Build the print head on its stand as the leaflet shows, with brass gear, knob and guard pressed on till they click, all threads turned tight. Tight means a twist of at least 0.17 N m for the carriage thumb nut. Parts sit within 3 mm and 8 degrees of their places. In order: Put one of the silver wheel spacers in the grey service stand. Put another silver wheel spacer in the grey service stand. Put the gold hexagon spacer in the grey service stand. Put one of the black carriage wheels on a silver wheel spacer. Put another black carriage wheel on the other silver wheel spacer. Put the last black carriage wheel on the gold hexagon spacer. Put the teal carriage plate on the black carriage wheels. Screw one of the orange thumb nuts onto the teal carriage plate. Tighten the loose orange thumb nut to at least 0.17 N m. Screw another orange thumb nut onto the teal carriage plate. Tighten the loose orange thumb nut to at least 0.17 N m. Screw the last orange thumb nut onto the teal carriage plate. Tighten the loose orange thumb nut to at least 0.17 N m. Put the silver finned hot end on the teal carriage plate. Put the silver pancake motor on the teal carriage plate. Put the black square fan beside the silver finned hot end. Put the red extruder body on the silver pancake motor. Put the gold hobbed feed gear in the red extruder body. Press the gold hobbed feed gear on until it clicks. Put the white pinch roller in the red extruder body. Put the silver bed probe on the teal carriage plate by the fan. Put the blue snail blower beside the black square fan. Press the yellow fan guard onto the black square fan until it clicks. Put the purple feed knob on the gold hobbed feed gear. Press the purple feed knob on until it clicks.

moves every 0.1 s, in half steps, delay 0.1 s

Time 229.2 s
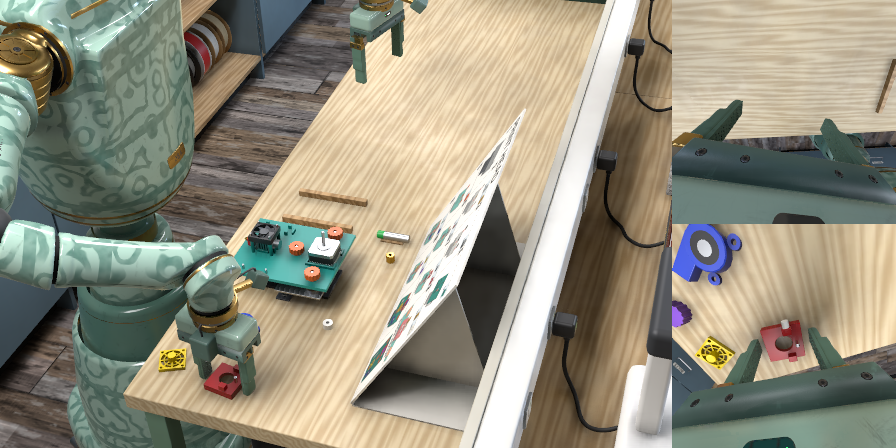C538 R442765497499600500588501452066e376684487 L506731663500600500440500420110e472672727

hold
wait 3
R500498500500500500494
hold
hold
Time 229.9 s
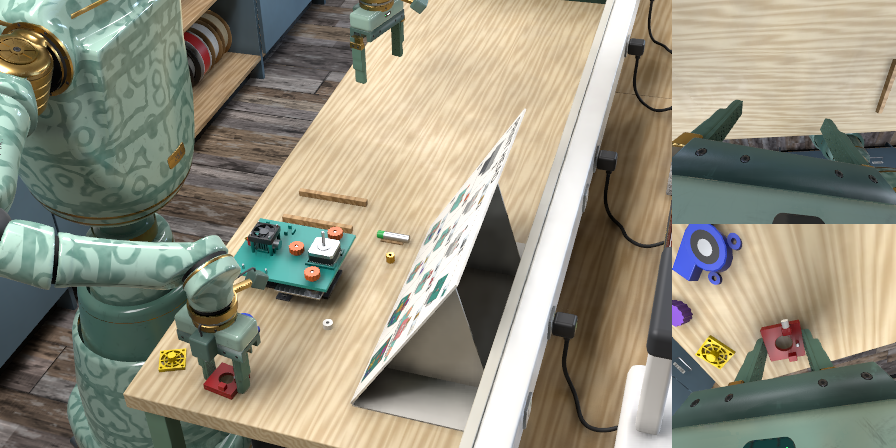C538 R442765496499600500588501452048e376684487 L506731663500600500440500420110e472672727

R505480509500506500500
R512458520500512500500
R526446537500524500500
R539444557500536500500
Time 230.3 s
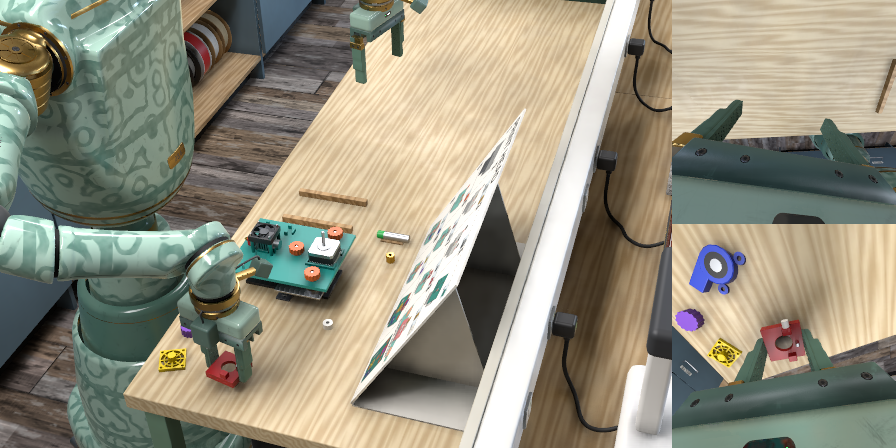C538 R445758501499600500583500444048e377682487 L506731663500600500440500420110e472672727

R546442566500546500500e554482504
R548442568502554500500e560476507
R546442568502558500500
R544442568500560500500
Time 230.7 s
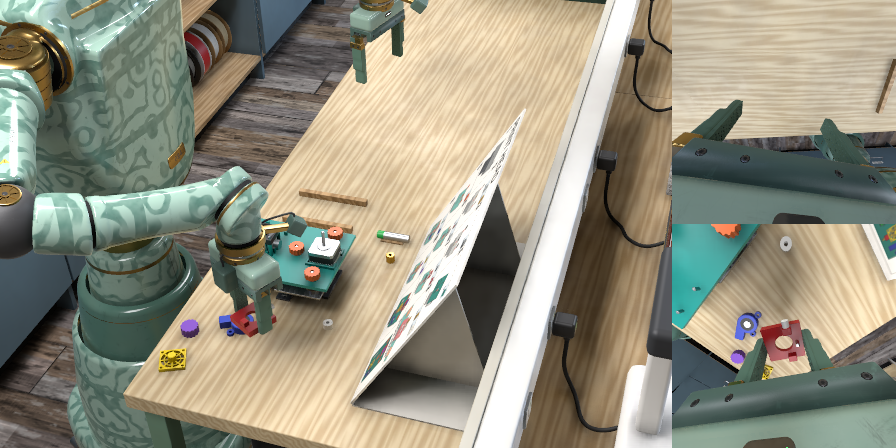C538 R454747513499600500561500420048e386679488 L506731663500600500440500420110e472672727

R545442566500562500500
R546444566502562500500
R546444566502560500500
R546442566500560500500
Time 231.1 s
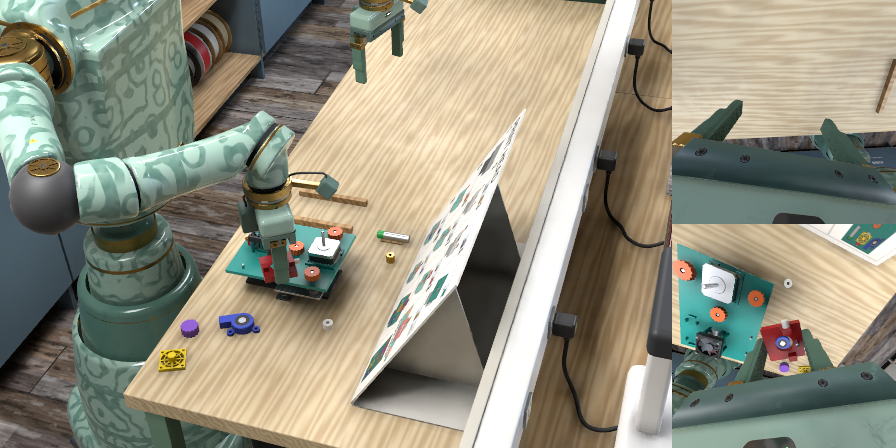C538 R464735527499600500520500402048e400673491 L506731663500600500440500420110e472672727

R548444570500558500500
R550454572500554500500
R546494568500546500500
R539536557500536498500
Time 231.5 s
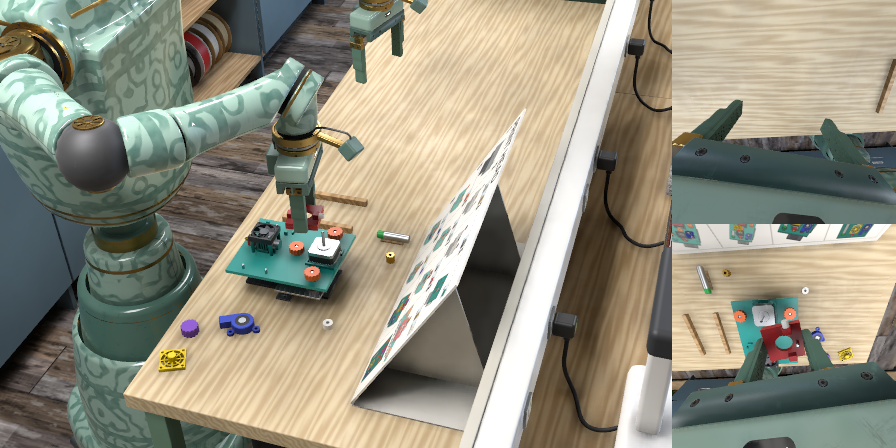C538 R475726544498600499475499403048e418663502 L506731663500600500440500420110e472672727

R524566535500520498500
R509576513502508498500
R500566502
R498548498
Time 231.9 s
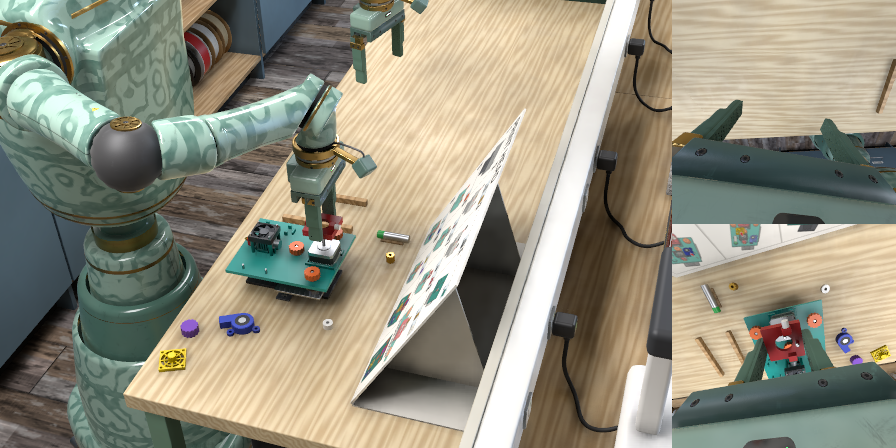C538 R479739548499600500466499406048e423669506 L506731663500600500440500420110e472672727

R498524500
hold
R498500500
hold
hold
